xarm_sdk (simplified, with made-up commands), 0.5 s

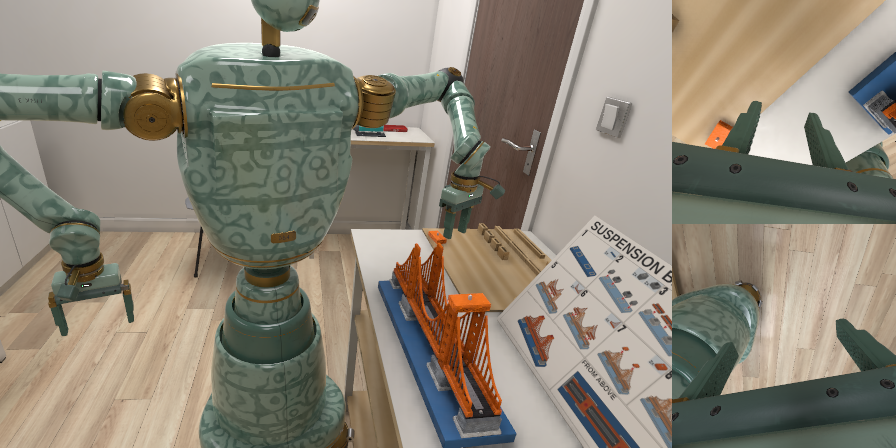R 152 -398 790, 0 0 -100, 0 -100 0, 110. L 213 444 900, 1 0 -100, 24 -97 0, 50. Base. Camera 965 -249 1376, -81 38 -44, 40 92 5
right.set_servo_cartesian([151.9, -398.3, 790.0, 179.9, 0.0, 0.1])
right.set_gripper_position(850)
left.set_servo_cartesian([213.5, 443.6, 900.4, -179.9, -0.5, 14.1])
left.set_gripper_position(383)
base.move(0.0, 0.0, 0.0)

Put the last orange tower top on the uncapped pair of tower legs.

right.set_servo_cartesian([152.0, -398.2, 790.1, 179.9, 0.0, 0.1])
left.set_servo_cartesian([95.2, 500.3, 861.0, -179.5, 0.2, -4.9])
base.move(-0.2, 0.1, 0.0)
